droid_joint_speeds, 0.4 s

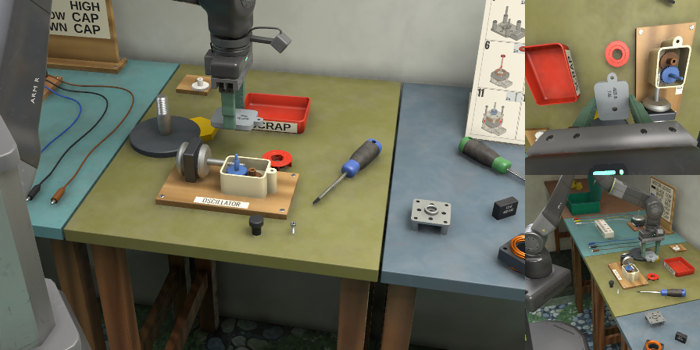R joints 58 40 73 0 67 -107, 293 -502 84, -1 0 -100, -75 66 1, 57. Torso joints 355. Base. Camera -702 -4 700, 73 -40 -56, -49 -87 -1

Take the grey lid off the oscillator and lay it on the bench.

[-0.02, 0.16, 0.03, 0.00, -0.18, 0.02, 0.52, 0.000, 0.000, 0.000, 0.000]
